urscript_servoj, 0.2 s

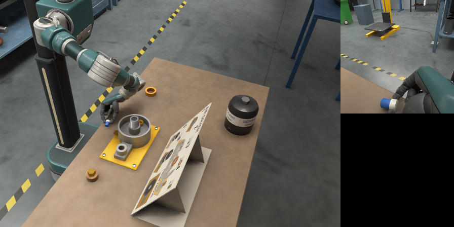R joints 88 24 -133 106 -78 95 83, 321 -210 16, 12 -65 -75, -98 -19 1, 8, tips 15 29 124, 16 59 125, 7 44 71, -10 40 62, -21 39 56. Torso joints 651. Base. Camera 875 -1130 1053, -20 71 -68, 95 32 6
servoj([1.5372, 0.4168, -2.3207, 1.8575, -1.3562, 1.6583, 1.4521])
rq_move(234)
set_thumb([0.015, 0.029, 0.124])
set_index([0.016, 0.059, 0.125])
set_middle([0.007, 0.044, 0.071])
set_ring([-0.010, 0.040, 0.062])
set_little([-0.021, 0.039, 0.056])
set_torso([0.651])
set_base([0.000, 0.000, 0.0000])

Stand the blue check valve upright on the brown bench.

rq_move(255)
set_thumb([0.016, 0.044, 0.120])
set_index([0.018, 0.046, 0.121])
set_middle([0.007, 0.044, 0.068])
set_ring([-0.010, 0.040, 0.060])
set_little([-0.020, 0.039, 0.055])
set_base([0.000, 0.000, -0.0001])
